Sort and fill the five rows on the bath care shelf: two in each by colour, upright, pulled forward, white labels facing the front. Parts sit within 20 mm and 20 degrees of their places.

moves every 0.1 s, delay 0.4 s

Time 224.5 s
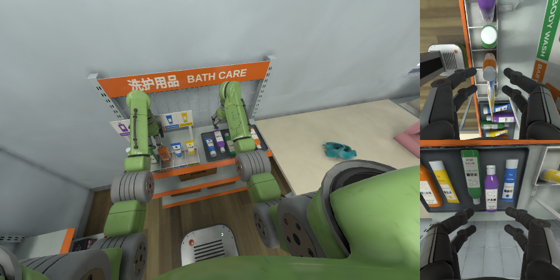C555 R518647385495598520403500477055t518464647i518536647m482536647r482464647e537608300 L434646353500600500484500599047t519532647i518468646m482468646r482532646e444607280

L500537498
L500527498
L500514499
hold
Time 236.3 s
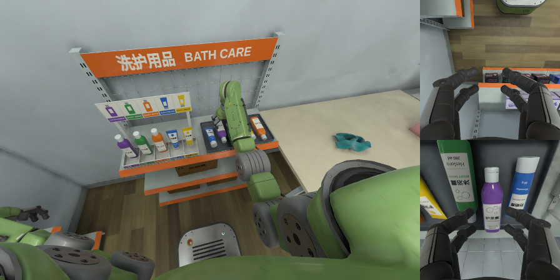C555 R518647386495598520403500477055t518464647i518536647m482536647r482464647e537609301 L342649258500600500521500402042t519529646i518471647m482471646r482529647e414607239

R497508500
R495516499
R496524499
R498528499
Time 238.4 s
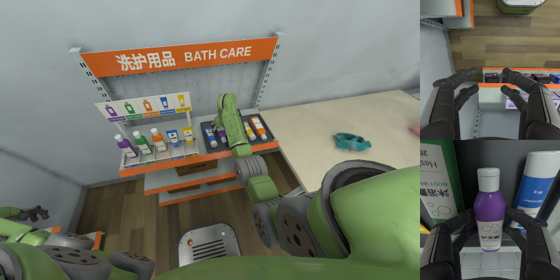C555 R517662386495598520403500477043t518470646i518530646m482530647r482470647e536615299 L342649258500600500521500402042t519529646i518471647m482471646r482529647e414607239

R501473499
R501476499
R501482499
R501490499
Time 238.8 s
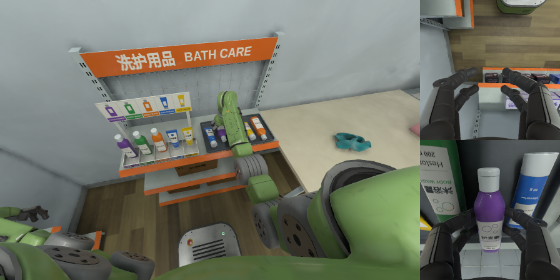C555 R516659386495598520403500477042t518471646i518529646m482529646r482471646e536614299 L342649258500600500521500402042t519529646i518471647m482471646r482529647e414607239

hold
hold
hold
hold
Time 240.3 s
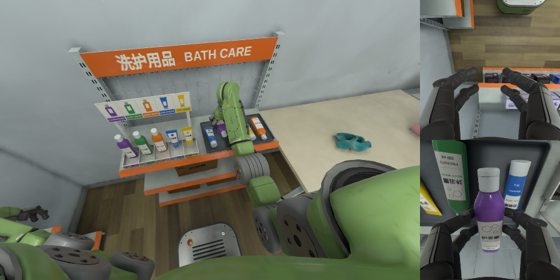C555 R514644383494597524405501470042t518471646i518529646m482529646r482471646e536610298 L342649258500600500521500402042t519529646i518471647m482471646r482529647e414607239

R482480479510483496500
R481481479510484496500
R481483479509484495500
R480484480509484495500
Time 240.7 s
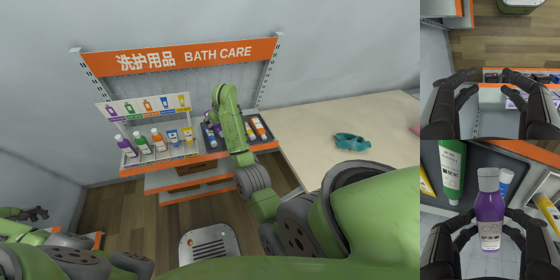C555 R506634374490593536415510449042t518471646i518529646m482529646r482471646e535612288 L342649258500600500521500402042t519529646i518471647m482471646r482529647e414607239

R480485481510484494500
R480487481510485494500e499501482 Le500501500
R479488482510485493500e499501484
R478491483510485493500e499503486
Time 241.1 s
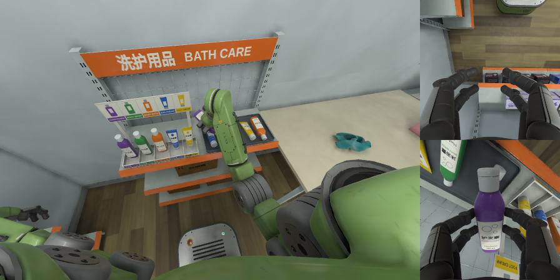C555 R498626366486588546431524432042t518471646i518529646m482529646r482471646e534614280 L342649258500600500521500402042t519529646i518471647m482471646r482529647e414607239

R478492483510485492500e499504488
R478493484510486491500e498504489
R477494484510486491500e498503490
R477496485510486491500e498503490
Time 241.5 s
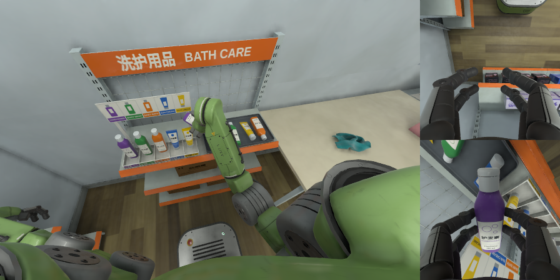C555 R488622359483582555450541424042t518471646i518529646m482529646r482471646e534615272 L342649258500600500521500402042t519529646i518471647m482471646r482529647e414607239

R476496485510487491500e497503490
R476498486510487490500e496503492
R476500486510487489500e496503493
R476501487510487489500e495503493
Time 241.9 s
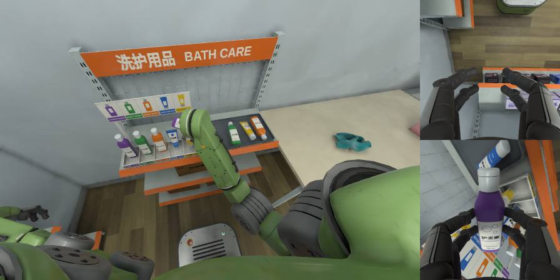C555 R480619353482576562470556423042t518471646i518529646m482529646r482471646e533616267 L342649258500600500521500402042t519529646i518471647m482471646r482529647e414607239

R476501487510488489500e495502494
R476501487510489489500e494502495
R476502488510489488500e493502495
R476503488510488488500e492501496
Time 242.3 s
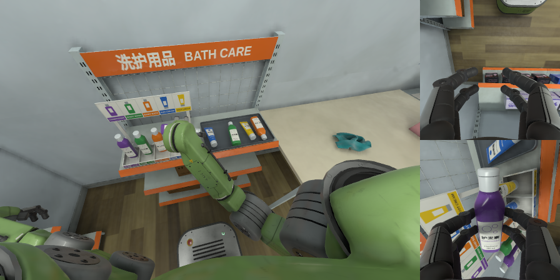C555 R467618347480569570498571430042t518471646i518529646m482529646r482471646e532617264 L342649259500600500521500402042t519529646i518471647m482471646r482529647e414607239

R475504489510489488500e492501497
R475505489510490487500e490501497
R475505490510490487500e489500498
R476505490510490487500e488500498
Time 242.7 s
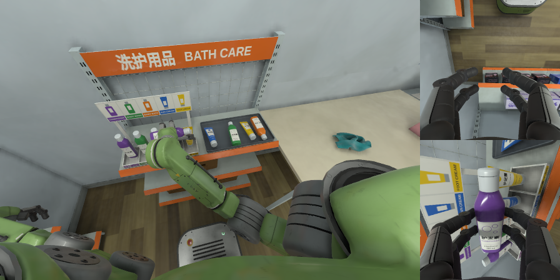C555 R457619342479561576522579442042t518471646i518529646m482529646r482471646e529618262 L342649259500600500521500402042t519529646i518471647m482471646r482529647e414607239

R476505491510490486500e487500498
R476505492510491486500e485499499
R476505492509491486500e484498499
R476506493509491486500e484498499
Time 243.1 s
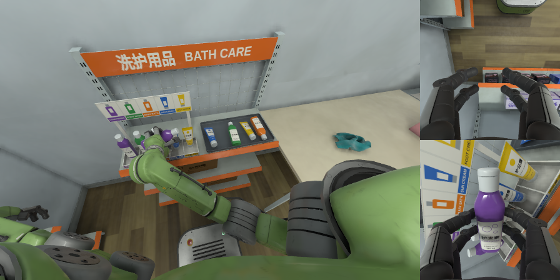C555 R446621338479554582545579459042t518471646i518529646m482529646r482471646e525618261 L343649259500600500521500402042t519529646i518471647m482471646r482529647e415607239

R476507494510492485500e483498499
R475506495510492485500e481497500
R475506495509492485500e480497500
R476506496509493485500e480496500
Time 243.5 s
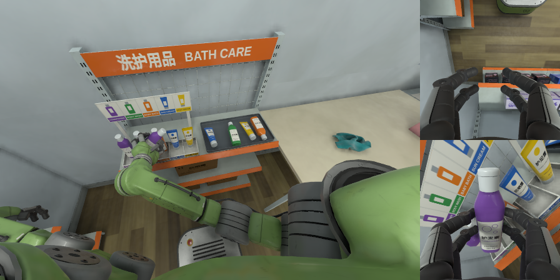C555 R435624335479547586566572477042t518471646i518529646m482529646r482471646e520618260 L343649259500600500521500402042t519529646i518471647m482471646r482529647e415607239

R477506497510493485500e480495500
R476506497510494485500
R476507498509494484500
R476507499509494484500
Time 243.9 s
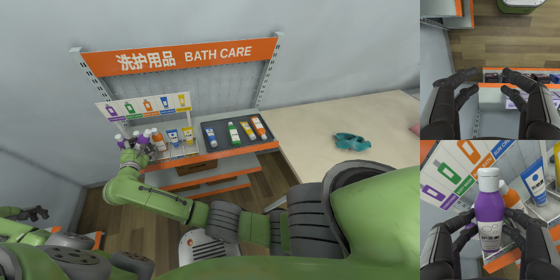C555 R424627334479539590582557494042t518471646i518529646m482529646r482471646e512617260 L343649259500600500521500402042t519529646i518471647m482471646r482529647e415607239

R476507498509494484500
R476508498509495484500
R477509499509496485500
R480510500508496486500
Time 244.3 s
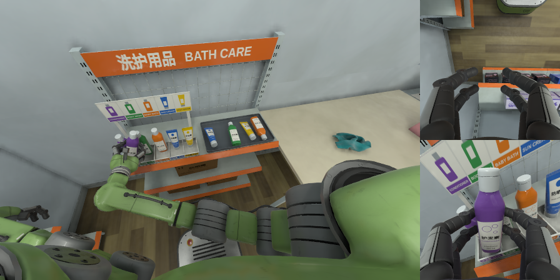C555 R413630334480531593593536508042t518471646i518529646m482529646r482471646e503614260 L343649259500600500521500402042t519529646i518471647m482471646r482529647e415607239

R484511500506497488500
R490515500504498492500
R495519499503499496500
R499521499
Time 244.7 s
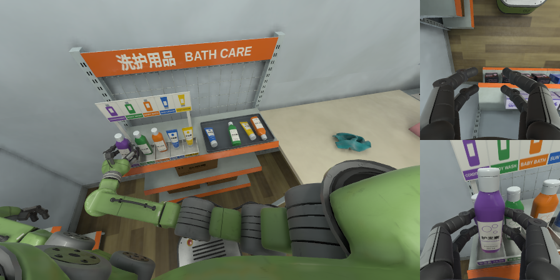C555 R402634333480523595598511518042t518471646i518529646m482529646r482471646e492610261 L343649259500600500521500402042t519529646i518471647m482471646r482529647e415607239

R500519499500499500500e495508501 Le498499500
R502512499e498507501
Re499503500
hold
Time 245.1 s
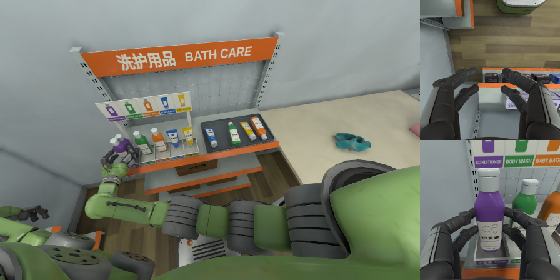C555 R398642334480519596598500520042t518471646i518529646m482529646r482471646e485608261 L343649259500600500521500402042t519529646i518471647m482471646r482529647e415607239

hold
hold
hold
hold
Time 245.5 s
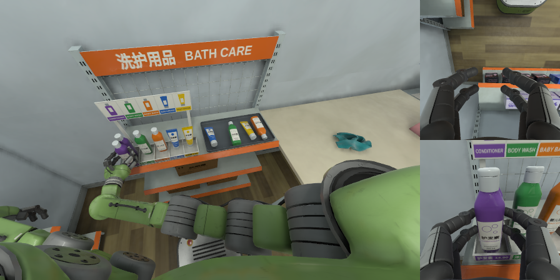C555 R398645334480520596598500521042t518471646i518529646m482529646r482471646e484609262 L343648259500600500521500402042t519529646i518471647m482471646r482529647e415606239

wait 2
Rt500508498i500487497m500487497r500512497
R501499499t500499500i500499500m500499500r500501500
Ri500501500m500501500r500499500
R502499499t500499500i500502500m500501500r500499500
Rt500499500m500501500r500499500
Rt500498500i500502500m500502500r500498500
Rt500495500i500505500m500505500r500495500
R502499497t500497500i500503500m500504500r500497500
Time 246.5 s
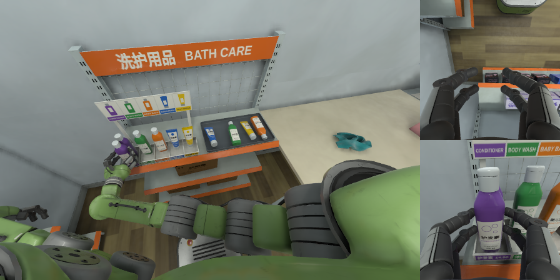C555 R398645334480520596598500521047t518469646i518531647m482531647r482469646e483609262 L343648259500600500521500402042t519529646i518471647m482471646r482529647e415606239

R504499488i500503500
R507498478
R515498477497501499500
R524499483494501498500
R538499493490501496500e538516496
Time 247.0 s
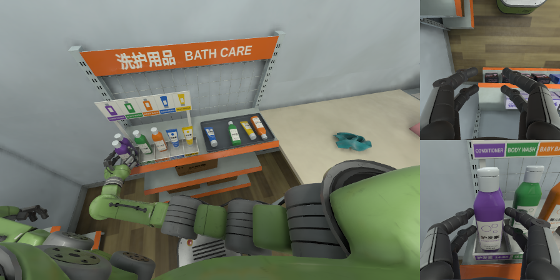C555 R398645333480520596598500521054t518464646i518535647m482535647r482465646e484609262 L343648259500600500521500402042t519529646i518471647m482471646r482529647e415606239

R550499501486501495500
R555499507484502495500
R556499511483502494500
R555498514483502494500
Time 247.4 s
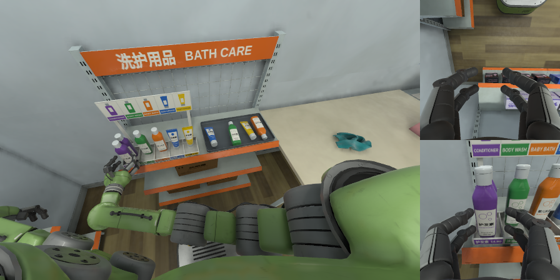C555 R404645326480524595598499521055t518464646i518536646m482536647r482465646e491613258 L343648259500600500521500402042t519529646i518471647m482471646r482529647e415606240

R554498515483502495500
R553498517483502495500
R553497519483502495500
R553497522483502496500
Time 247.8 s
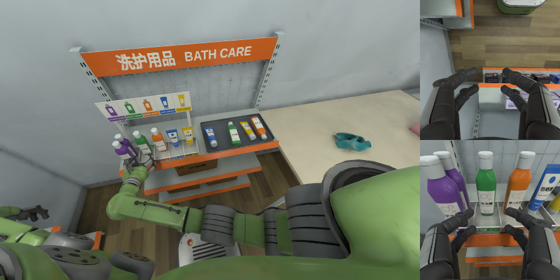C555 R424646327484546587598496520056t518464646i518536646m482536647r482465646e511618258 L343649259500600500521500402042t519529646i518471647m482471646r482529647e415606239

R553497523483502496500
R553497524484502496500e512498510 Le500499500
R552497524485502497500e508501512
R551497525485502497500
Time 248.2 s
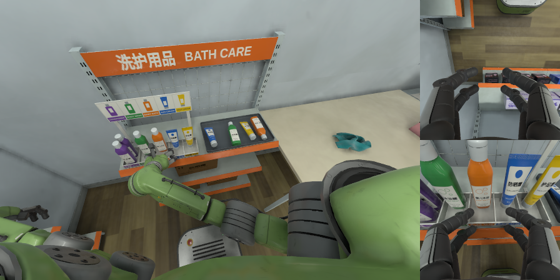C555 R444646333488565575598494520056t518464646i518536646m482536647r482465646e525617260 L343649259500600501521500402042t519529646i518471647m482471646r482529647e415606239

R551497526485502497500
R550497526485502498500
R550497526485502498500
R550497527485502498500
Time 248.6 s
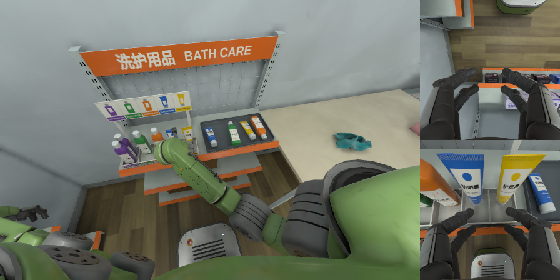C555 R468645344494583556598494520056t518464646i518536646m482536647r482465646e531615264 L342648259500600501521500402042t519529646i518471647m482471646r482529647e415605239

R549497528486502498500
R549498528486502499500
R549498528486502499500
R549498529487502499500
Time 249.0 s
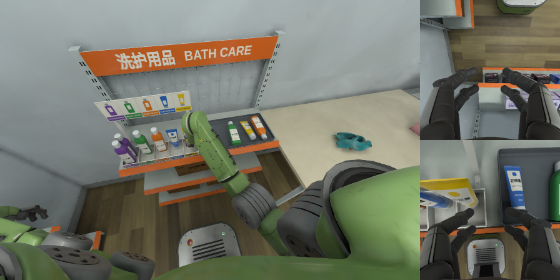C555 R486644353497592539598496519056t518464646i518536646m482536647r482465646e533609272 L342648259500600501521501402042t519529646i518471647m482471646r482529647e415605239

R548499529487501499500
R548501529487501499500
R545502528488501499500
R536504522491501499500
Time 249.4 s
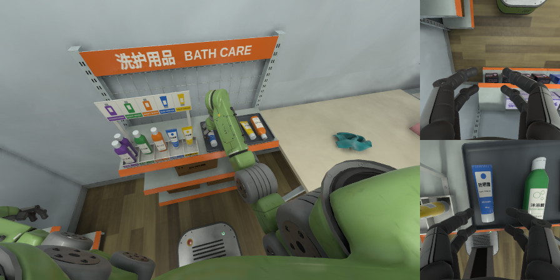C555 R507644364499598518599498517056t518464646i518536646m482536647r482465646e535601286 L342648258500600501521500402042t519529646i518471647m482471646r482529647e415605239

R525506515494501499500
R513504507
hold
hold
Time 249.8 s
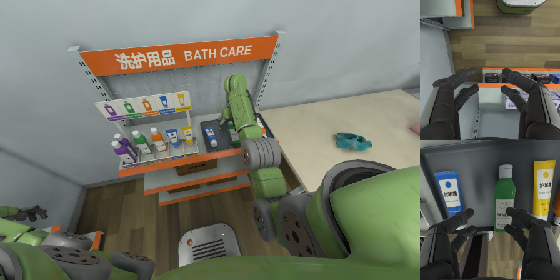C555 R529644378500600495599500515056t518464646i518536646m482536647r482465646e540591305 L342648258500600500521500402042t519529646i518471647m482471646r482529647e414605239

hold
hold
hold
R500501499
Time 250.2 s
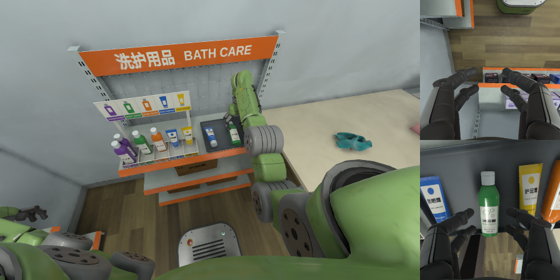C555 R536646382501599489599500514056t518464646i518536646m482536647r482465646e542588311 L342648258500600500521500402042t519529646i518471647m482471646r482529647e414605239

R500501499
Re499511504
Re499510504
hold
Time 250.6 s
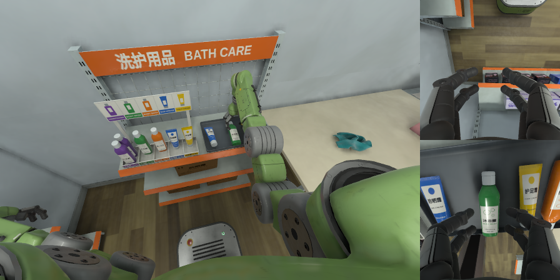C555 R535646382501599490599500514056t518464646i518536646m482536647r482465646e542588311 L342648258500600500521500402042t519529646i518471647m482471646r482529647e414605239

Re499505503
Re499505503
Re499505503
R501504499
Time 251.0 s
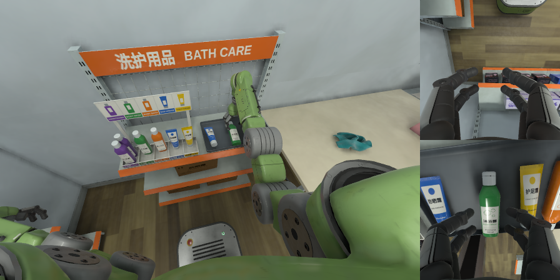C555 R535647382501599490599500515056t518464646i518536646m482536647r482465646e542590311 L342648258500600500521500402042t519529646i518471647m482471646r482529647e414605239

R501511498e500513501 Le500499501
R501519497
R501525498
R501524499500500500500
R501521498
R501512499
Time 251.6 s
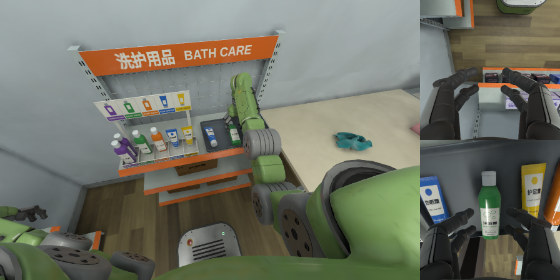C555 R535649382501599490599500514056t518464646i518536646m482536647r482465646e542591311 L342647258500600500521500402042t519529646i518471647m482471646r482529647e414604239

R501505499
hold
hold
Rt500505500i500495500m500495500r500505500
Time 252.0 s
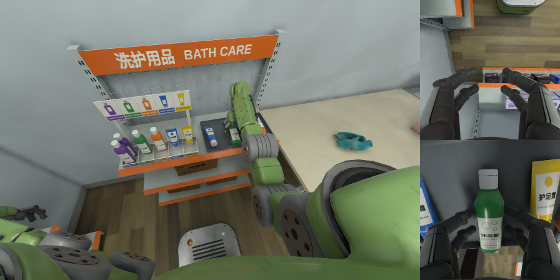C555 R535659381502599489599500514056t518464646i518536646m482536647r482465646e542597311 L342647258500600500521500402042t519529646i518471647m482471646r482529647e414604239

hold
Ri500495500m500495500r500505500
Rt500505500i500495500m500495500r500505500
Rt500501500i500499500m500498500r500501500
Rt500507499i500489498m500489498r500511498
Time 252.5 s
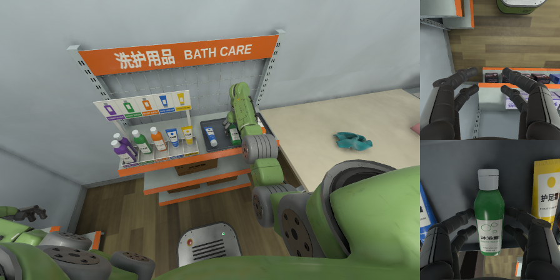C555 R535659381502599490599500514051t518467646i518534647m482534647r482467647e542598311 L342647258500600500521500402042t519529646i518471647m482471646r482529647e414604239

Rt500513496i500480494m500479494r500520494
Rt500518495i500474492m500474492r500526492
R501495499
R501488499
R500480499
R500475499
R501474499
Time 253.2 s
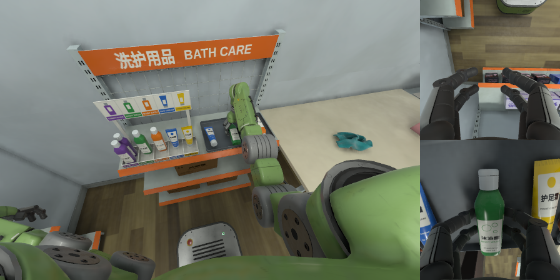C555 R535659381502599490599500514043t518471646i518529646m482529646r482471646e542598311 L342647258500600500521500402042t519529646i518471647m482471646r482529647e414604239

R501479499
R501487499
R501493499
hold
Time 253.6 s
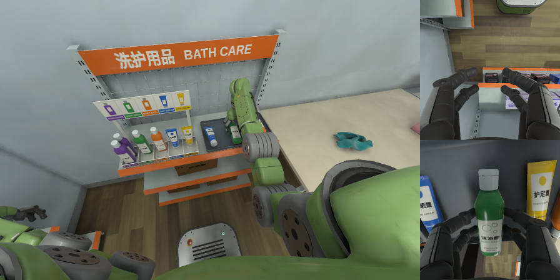C555 R535652381502599490599500514042t518471646i518529646m482529646r482471646e542595310 L342647258500600500521500402042t519529646i518471647m482471646r482529647e414604239

R501499499
hold
R496496496502500500500
R489490490505500501500
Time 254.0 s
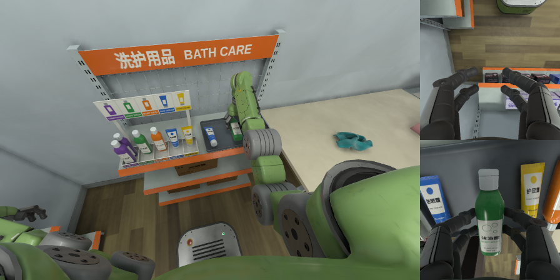C555 R535647381501599490599500515042t518471646i518529646m482529646r482471646e542591311 L342647258500600500521500402042t519529646i518471647m482471646r482529647e414604239

R479487481509500502500
R468486472513500503500
R460487467516500503500
R457488466517500504500
